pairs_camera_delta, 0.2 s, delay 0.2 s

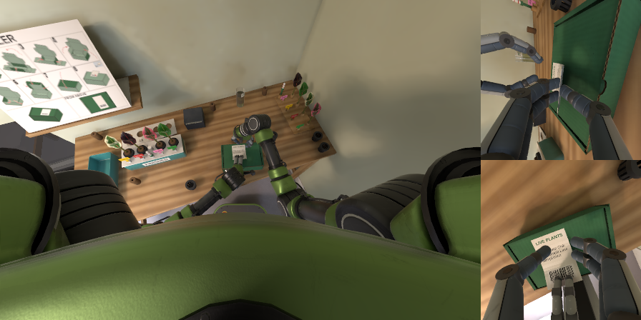R 13 -91 872, 2 32 95, 98 17 -8, 30, tips 0 -24 146, 12 23 147, -12 23 147. L -3 -5 862, 9 -61 79, 5 79 61, 0, tips 0 5 145, 12 -7 146, -12 -7 146. Base. Head 0 69. Camera 910, 0 -36 -93

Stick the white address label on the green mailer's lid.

R: position x=-20 y=+21 z=+21 rotation rx=+0.0 ry=-0.1 rz=+0.1 grip=+1 thumb thumb_x=+0 thumb_y=+0 thumb_z=+0 index index_x=+0 index_y=+0 index_z=+0 middle middle_x=+0 middle_y=+0 middle_z=+0 | L: position x=+1 y=+11 z=+13 rotation rx=-11.5 ry=+0.9 rz=-0.4 thumb thumb_x=+0 thumb_y=-21 thumb_z=-12 index index_x=+0 index_y=+20 index_z=-10 middle middle_x=+0 middle_y=+19 middle_z=-10 | base forward=+0 left=+0 turn_left=+0.0
